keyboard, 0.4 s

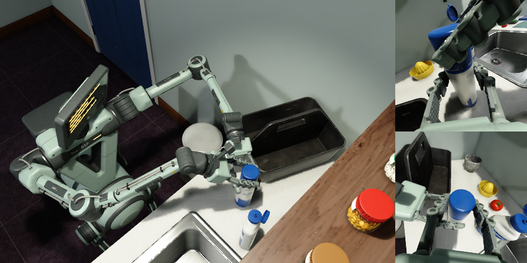R 168 934 509, 81 57 13, 16 0 -99, 55. L 169 1005 503, 19 29 -94, -98 0 -20, 55. Camera 1129, 0 81 59, 100 0 0

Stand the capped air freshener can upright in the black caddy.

R> w1 z23 L> x11
